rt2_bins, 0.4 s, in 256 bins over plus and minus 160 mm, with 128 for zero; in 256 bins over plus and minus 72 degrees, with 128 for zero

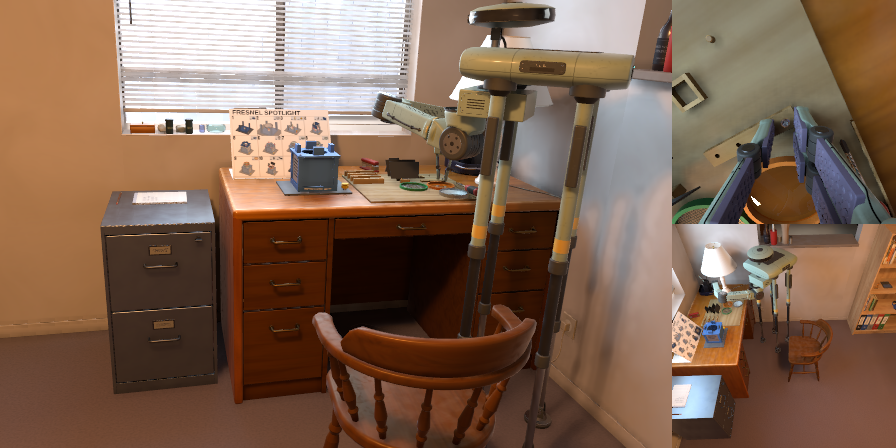R 410 -472 35, 0 0 -100, -98 -19 0, 19. Base. Camera -252 1900 576, 41 -86 -31, -89 -45 5

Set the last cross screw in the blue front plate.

0 128 128 127 128 128 128 255 128 128 128
